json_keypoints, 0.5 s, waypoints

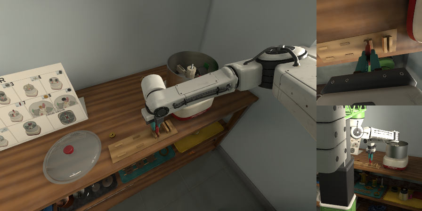R 768 -50 883, 0 0 -100, -20 -98 0, 13. Base. Camera 503 146 1402, 51 -41 -75, -63 -78 0
{"arm": {"points": [767.7, -49.5, 1003.1, 771.1, -33.9, 883.0, 764.5, -66.1, 883.1]}, "base": [0.0, 0.0, 0.000]}

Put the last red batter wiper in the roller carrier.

{"arm": {"points": [793.9, -102.1, 1179.1, 795.6, -92.4, 1059.1, 791.7, -112.0, 1059.1]}, "base": [-0.3, -0.1, 0.000]}
